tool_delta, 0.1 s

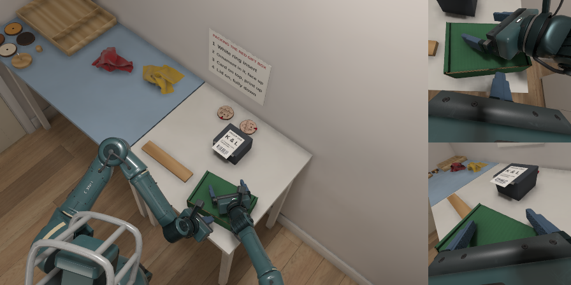R 74 1340 627, -21 45 87, 98 4 22, 110. L 13 1319 487, 50 74 44, 66 0 -75, 0. Base. Camera 2215, 2 85 52, 100 -2 0

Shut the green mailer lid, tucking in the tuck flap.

R495502502499500497501 L500500500 B500500500
